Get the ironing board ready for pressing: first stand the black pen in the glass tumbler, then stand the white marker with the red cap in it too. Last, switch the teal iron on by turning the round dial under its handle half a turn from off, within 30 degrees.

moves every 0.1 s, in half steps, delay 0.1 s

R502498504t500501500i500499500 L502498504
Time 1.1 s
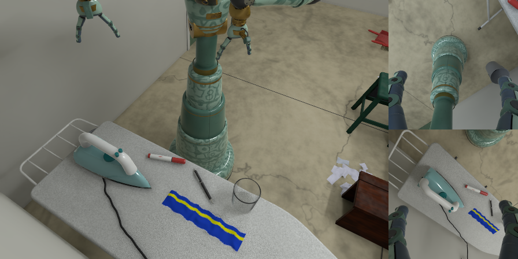C552 R439591399500600501597500525083t500451596i500549597e415565455 L531611409500600500403500475083t500550596i500451597e586576441

R521512489498498498500t500509500i500488500 L521490508
R553532469492496497500t500512500 L552478516
R573544457490494497500t500511500i500489500 L571470522
R577548452490494497500t500508499i500490499 L577466523
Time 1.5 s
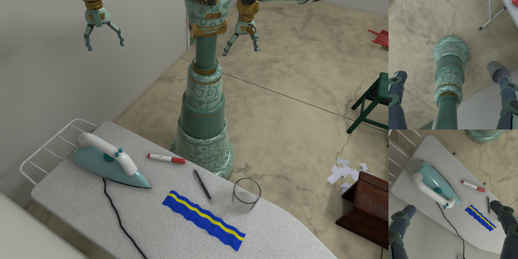C552 R446596394502600497596499527068t500460597i500538597e416563452 L538608411500600500403500475083t500550596i500451597e590575443

R575548453487494495500t500507500i500489500 L575466523e555466538
R573548453487494495500t500506500i500489500 L573468521e553464540
R573548453487494495500t500506500i500489500 L553476518
R575548453487494495500t500506500i500495500 L523488509
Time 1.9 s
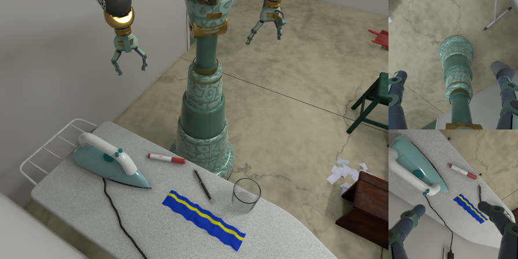C552 R463607383504599489595499531048t500468597i500527597e423559441 L554602415500600500403500475083t500550596i500451597e603570451

R575550453489494495500t500507500i500495500
R573550453489494495500t500507500
R573548453487494495500t500501500i500491499
R575546453487494495500t500512497i500477492
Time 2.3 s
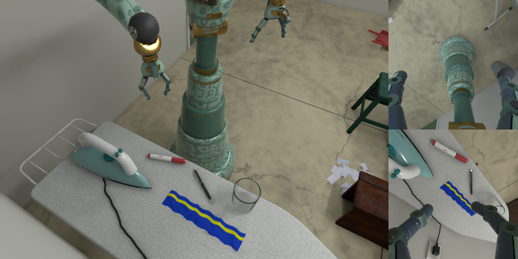C552 R481620370509598480593499536033t500476597i500521597e439560426 L555601415500600500403500475083t500550596i500451597e605569453

R575546455490494497500t500507499i500491498
R575548455490494497500t500502500i500506501
R575548453487494495500
R573548453487494495500
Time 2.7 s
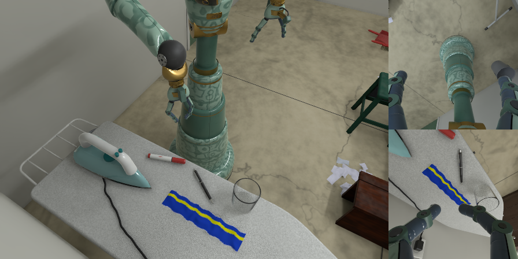C552 R497631358513595472591500540024t500481596i500516596e455567417 L555601415500600500403500475083t500550596i500451597e605569453

R552536467492496497500
R523514489496498498500
hold
hold
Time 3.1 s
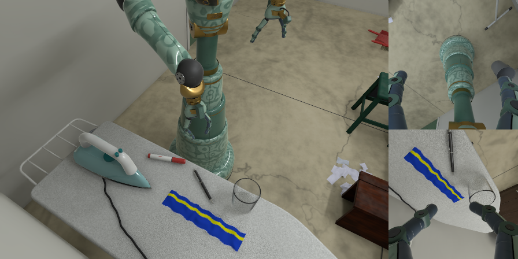C552 R505635354515594469591500543030t500479596i500521597e463572415 L555601416500600500403500475083t500550596i500451597e605569453

hold
hold
hold
R499496506 L502498504
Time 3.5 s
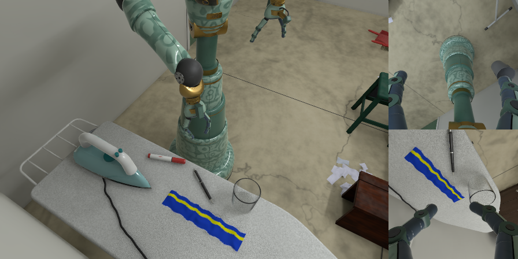C552 R504635354515594469591500542030t500479596i500521597e463572415 L555601415500600500403500475083t500550596i500451597e605569453

R499496506
hold
hold
L500500504
R500506504e504516500 L500506504e498514498
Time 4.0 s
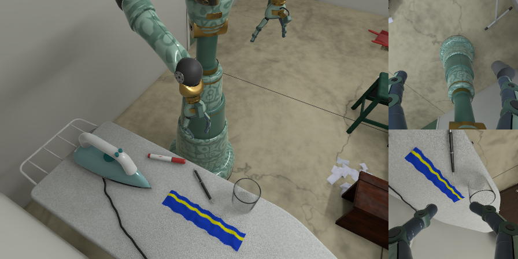C552 R504635354515594469591500542030t500479596i500521597e462571415 L556601416500600500403500475083t500550596i500451597e605569453

R500518504e502532500 L498516504e498528496
R498528504e502544498 L498528502e497540494
R500538504e502552498 L500540502e498548496
R500548504e504558498 L500548502e500554496
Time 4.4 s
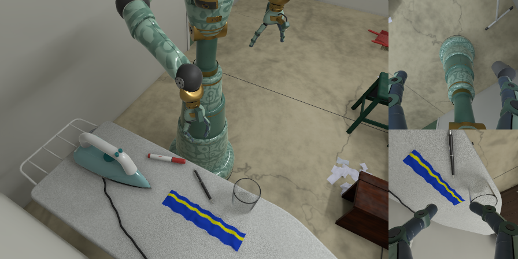C552 R504640354515594469591500542030t500479596i500521597e462577415 L556606416500600500403500475083t500550596i500451597e605574453

R500550504e504560498 L500550504e500556496
R500546502e502558498 L500548504e500554496
R498540504e502554498 L500542504e498550496
R498534504e502546498 L500536502e498544496
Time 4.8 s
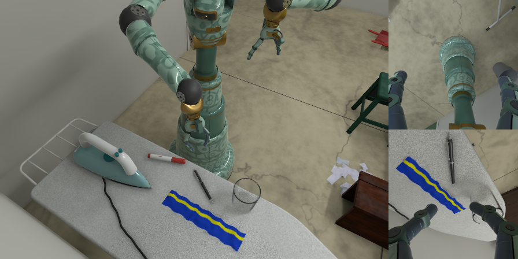C552 R504653354515594469591500543030t500479596i500521597e461592415 L556618416500600500403500475083t500550596i500451597e605589453

R500534504e504544498 L498534502e498540496
R500534504e504544498 L498534502e500540496
R500536504e504546498 L500536504e500542496
R500534502e502546498 L500534504e500542496
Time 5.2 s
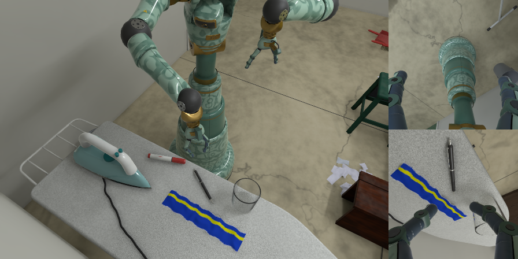C552 R504660354515594469591500542030t500479596i500521597e460599415 L556625416500600500403500475083t500550596i500451597e605595452

R498536502e502550498 L500538502e500544496
R498536504e502548498 L500538502e500544496
R500532504e502542498 L500534502e500540496
R500536504e502548498 L500536504e500544496
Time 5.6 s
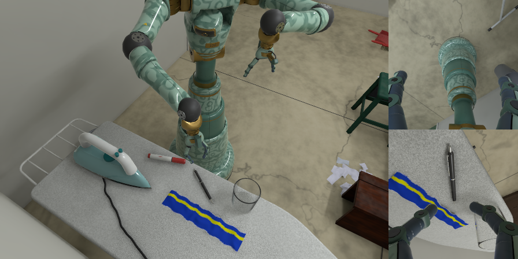C552 R504669354515594469591500542030t500479596i500521597e459611415 L556635416500600500403500475083t500550596i500451597e605607452

R500538504e502552498 L500538504e500546496
R500534502e502550498 L498536502e499544494
R500526502e500548498 L498528502e497542494
R498516504e498538498 L500516504e497530494
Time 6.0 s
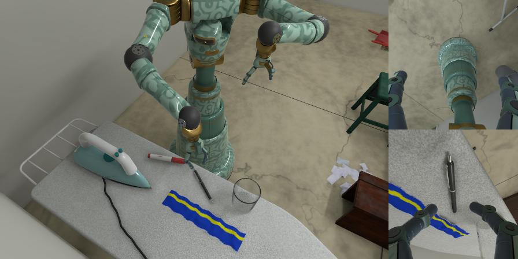C552 R504677354515594469591500542030t500479596i500521597e458621415 L556643416500600500403500475083t500550596i500451597e605617451

Re502522500 Le499514494
hold
hold
hold
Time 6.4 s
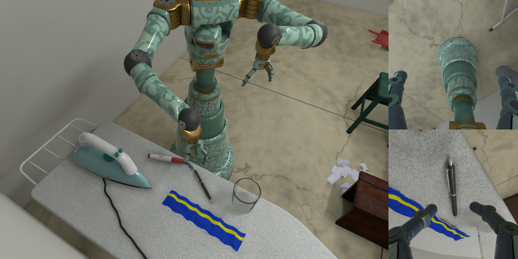C552 R504677354515594469591500542030t500479596i500521597e457624415 L556643416500600500403500475083t500550596i500451597e605618450

hold
R504522498t500501500i500498500
R505546491t500505499i500492498
R505552489t500502500i500497500 L500500502
R503546492t500505499i500493498
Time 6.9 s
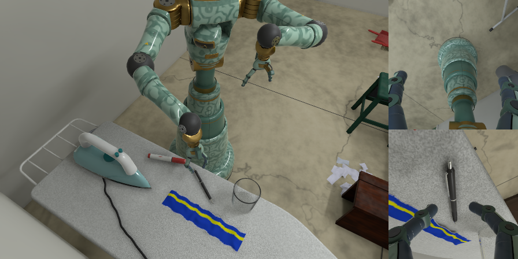C552 R505684352515594469591500543024t500482596i500517596e462628414 L556643416500600500403500475083t500550596i500451597e605618450

R502534498t500500501i500502501
R502522500
R500510500i500503501
Rt500499500
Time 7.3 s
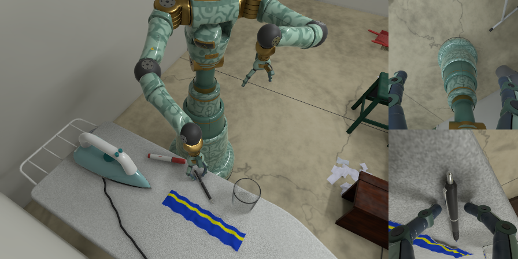C552 R506691351515594469591500542023t500483596i500517596e465631414 L556643416500600500403500475083t500550596i500451597e605618450

R500504504
Rt500505500i500496500
Rt500504500
hold
Rt500505500i500496500
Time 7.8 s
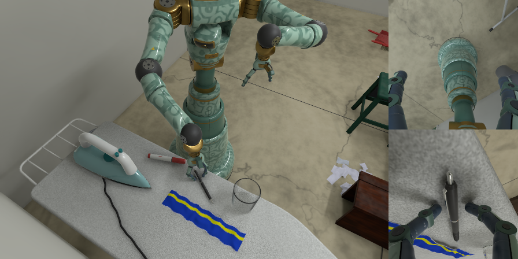C552 R505691351515594469591500542020t500484596i500515596e465631414 L556643416500600500403500475083t500550596i500451597e605618450

Ri500496500
Rt500505500i500496500
Rt500506500i500496500
R503504506i500496500
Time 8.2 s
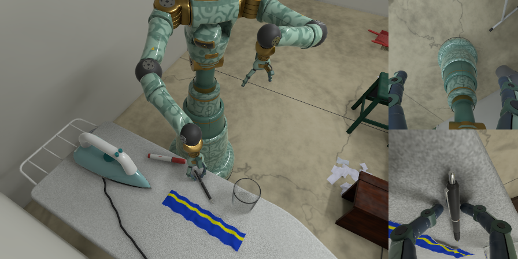C552 R505691351514594469591500542014t500485597i500511596e465631414 L556643416500600500403500475083t500550596i500451597e605618450

Rt500506499i500496500
Rt500507499i500496500
Ri500495500
Rt500505498i500495498
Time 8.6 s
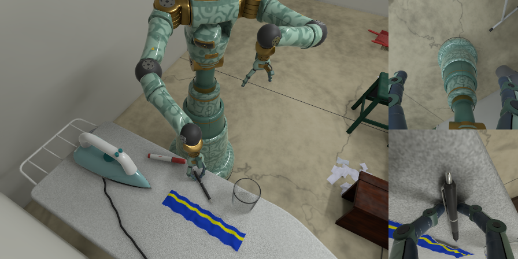C552 R505691351514594468591500542010t500487597i500508597e465631414 L556643416500600500403500475083t500550596i500451597e605618450

Rt500510496i500489494
Rt500515493i500483490
hold
hold
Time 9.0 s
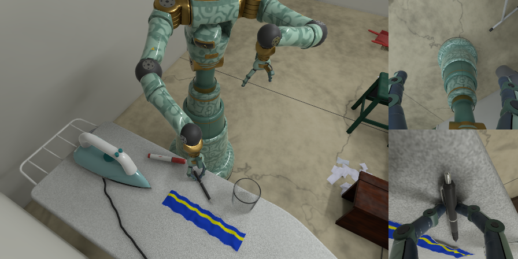C552 R505691351514594469591500542007t500488597i500505596e465631414 L556643416500600500403500475083t500550596i500451597e605618450

R503484506t500509497i500493497
R501464506498496502500i500495499
R499446506495488513500i500495498
R497438506492478521500i500493497
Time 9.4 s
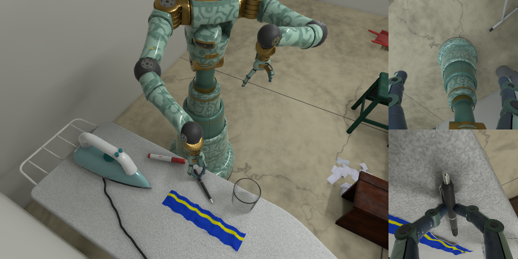C552 R506686351513594468589502545004t500490596i500505596e463627414 L556643416500600500403500475083t500550596i500451597e605618450

R497436506491474523500t500504499i500493497
R497438506491474525500
R497440506489474526500t500504499i500495498
R499442506489474526500t500505498i500493497
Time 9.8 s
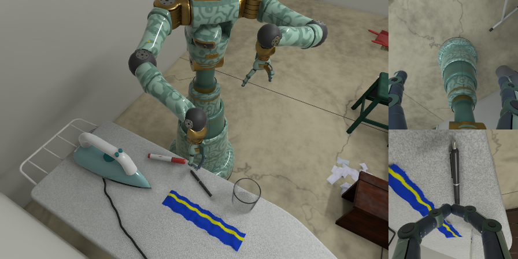C552 R505674351504593464579519558000t500493595i500502595e461621413 L556643416500600500403500475083t500550596i500451597e605618450

R497442506491474525500t500503501i500500502
R497442506491474525500
R499444506491474525500t500503501
R500448504489474527500t500503499i500497499
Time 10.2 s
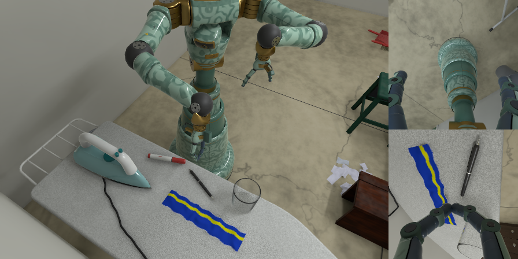C552 R504660352493590456558539571000t500495597i500503597e460612413 L556643416500600500403500475083t500550596i500451597e605618450

R502466504492482519500t500508496i500488494
Rt500507496i500489495
R500498502500498500500t500505498i500492497
Ri500493497
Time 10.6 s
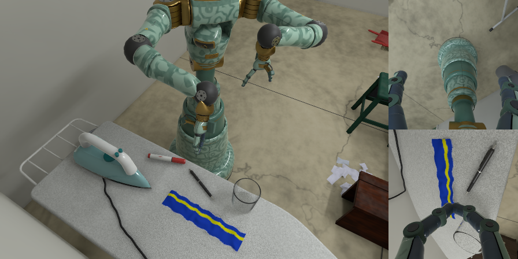C552 R504654352489587451545548575000t500496596i500503597e460610413 L556643416500600500403500475083t500550596i500451597e605618450

R498498502
Rt500504498
R500502504502502498500i500494497
R497520504506510487500t500499499i500500499
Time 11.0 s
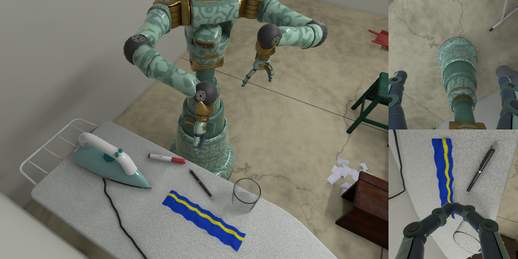C552 R504654352489587452545548575000t500495597i500503597e460610413 L556643416500600500403500475083t500550596i500451597e605618450

R495540505511518474500t500490500i500511500
R493550505514524468500t500484500i500518500
R491552505516524468500t500485500i500517500
R491552505514524468500i500512500
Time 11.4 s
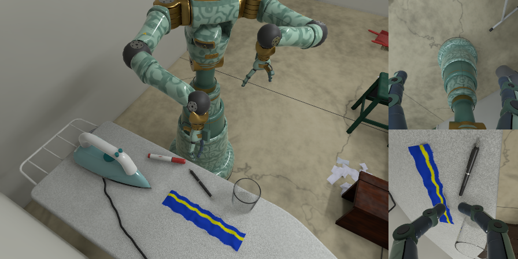C552 R503665353502593462566527570023t500482597i500516597e458617414 L556643416500600500403500475083t500550596i500451597e605618450

R491550505514524468500
R493550507516524468500t500499500i500502500
R493548507515522470500
R495528505508514483500t500501500
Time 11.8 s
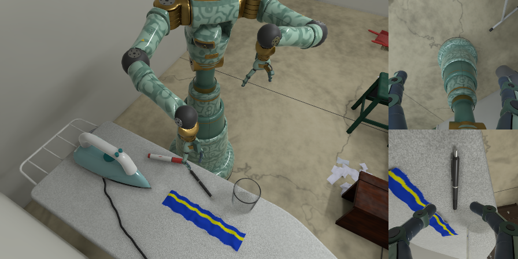C552 R502677354518594471581502559032t500478596i500521597e455624415 L556643416500600500403500475083t500550596i500451597e605618450

R498508502
hold
hold
R504522502500498500500t500501500i500499500
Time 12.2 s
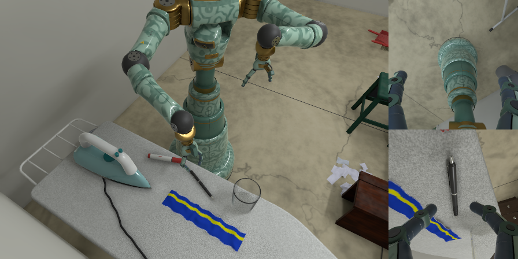C552 R501678353519594472582500557031t500479596i500521597e455625416 L556643416500600500403500475083t500550596i500451597e605618450

R506544497t500505499i500492498
R505550495t500503500i500497500
R506544497t500505499i500493499
R504534500t500500501i500501501
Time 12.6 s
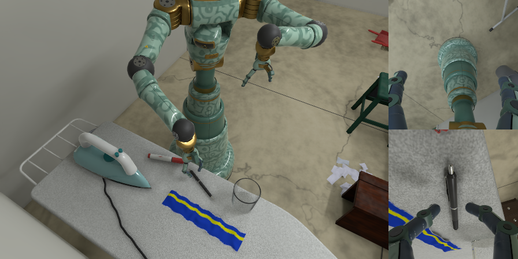C552 R503688352520594472582500558023t500483596i500516596e460630415 L556643416500600500403500475083t500550596i500451597e605618450

R502522500t500499500
R502510502
hold
Ri500503501
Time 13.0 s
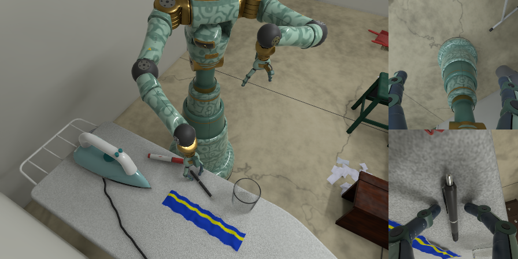C552 R503691352520594472582500558022t500482596i500515596e462632415 L556643416500600500403500475083t500550596i500451597e605618450

Rt500504501i500497501
hold
Ri500496501
Rt500506500i500495500
Rt500506500i500494500
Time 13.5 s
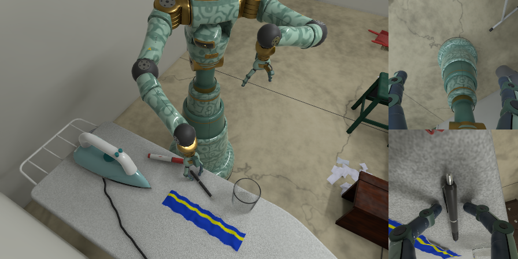C552 R503691352520594472582500558019t500484597i500514597e462632415 L556643416500600500403500475083t500550596i500451597e605618450

Rt500507499
Rt500507499i500494500
Rt500507499i500494500
Ri500494500
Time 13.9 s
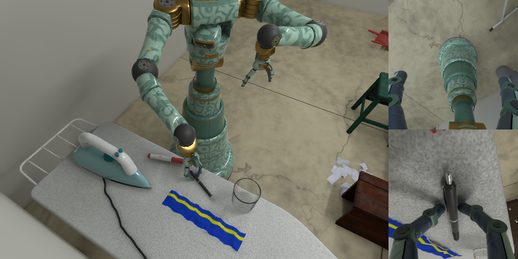C552 R503691351520594472582500558008t500489597i500508597e462632415 L556643416500600500403500475083t500550596i500451597e605618450

Rt500501500i500498500
Rt500507497i500492496
Rt500509496i500490495
Rt500510496i500489495
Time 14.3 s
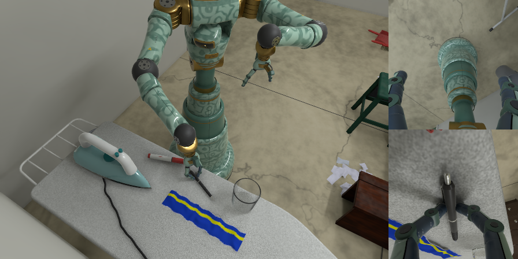C552 R503691351520594472582500558006t500489596i500506597e462632415 L556643416500600500403500475083t500550596i500451597e605618450

Ri500489495
Rt500510496i500487494
Rt500511496i500486493
Rt500512495i500484492
R498500504t500513494i500483491
R500486504
R500468504498496502500
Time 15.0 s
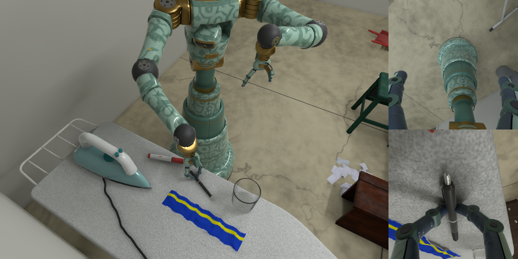C552 R503690351520594472582500558005t500490596i500506596e461631415 L556643416500600500403500475083t500550596i500451597e605618450

R502454502495488509500t500509496i500488494
R506450501492478517500t500506498i500492497
R510452499490472521500
R510456497490472521500
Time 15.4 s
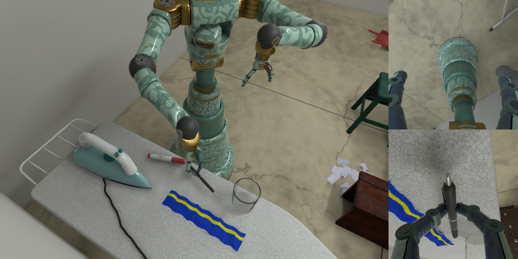C552 R504680351514594470572512569006t500490596i500506597e461626414 L556643416500600500403500475083t500550596i500451597e605618450

R508456497490472521500
R508456499490472521500
R508458499490472521500
R508458499489472524500
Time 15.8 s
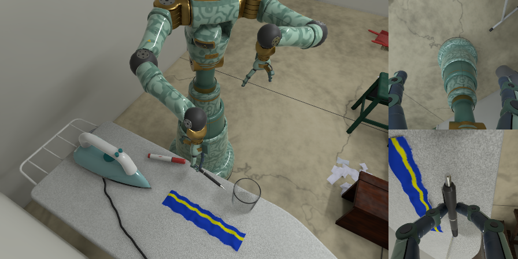C552 R506672350507594466555525580006t500490596i500507597e462622413 L556643416500600500403500475083t500550596i500451597e605618450

R510458499489474524500
R510458497490474521500
R508458497490472521500
R508460497490472521500
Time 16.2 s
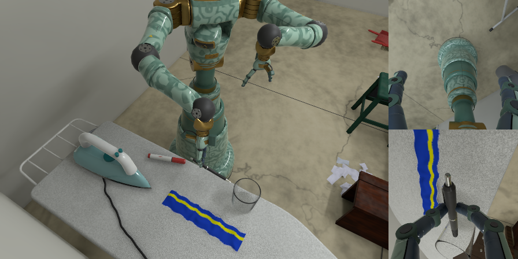C552 R508662348498591458529541587006t500490596i500507597e465615412 L556643416500600500403500475083t500550596i500451597e605618450

R510462497490472521500
R512462497490472521500
R512464497490472521500
R511466495489472522500e518476498
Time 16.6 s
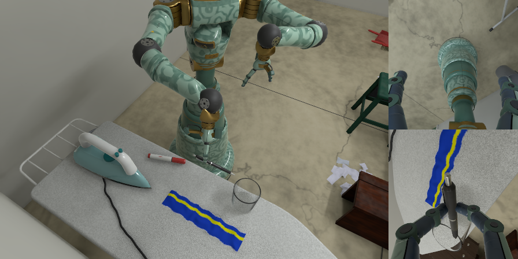C552 R510654347493587451502549587006t500490596i500507597e467611412 L556643416500600500403500475083t500550596i500451597e605618450

R513468494489472522500
R513470494490474521500
R513474492490474521500
R515474492490472521500
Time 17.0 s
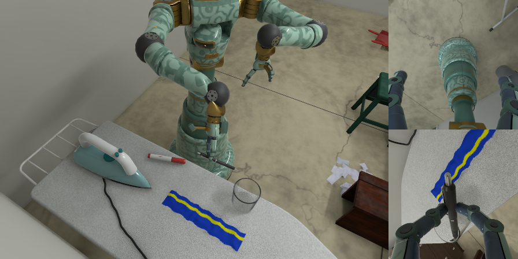C552 R513649345491582443480554582006t500490596i500507597e469607412 L556643416500600500403500475083t500550596i500451597e605618451

R517476490490472521500
R519478490489472522500
R521482489489472522500
R521484487490472521500
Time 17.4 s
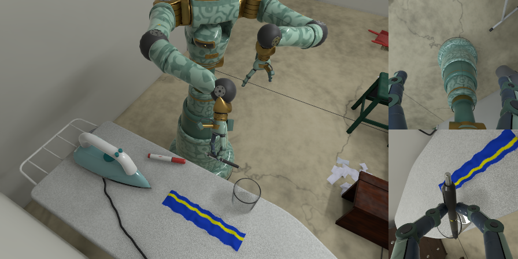C552 R517643341491575434451554568006t500490596i500507597e474605412 L556643416500600500403500475083t500550596i500451597e605618451

R521486487490472521500
R523488487490472521500
R522490485490474521500
R524492485490474521500
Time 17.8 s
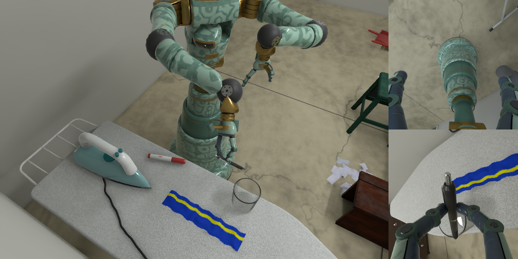C552 R522641337494569428430548552006t500490596i500507597e479604412 L556643416500600500403500475083t500550596i500451597e605618451

R526494485489472522500
R526496483489472522500
R526498483490472521500
R526496483490472521500
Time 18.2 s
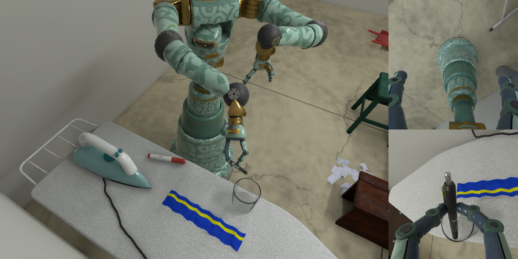C552 R528640333498563422415540535006t500490596i500507597e483605412 L556643416500600500403500475083t500550596i500451597e605618451

R526496483490472521500
R524496485490472519500
R524496485488472520500
R522496485490474519500
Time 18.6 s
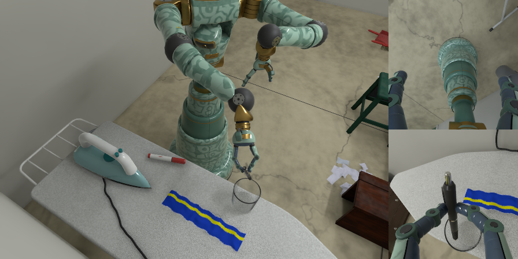C552 R535639328507557418404525510006t500490596i500507597e492609413 L556643416500600500403500475083t500550596i500451597e605618451

R513498492494484513500
hold
hold
hold
hold
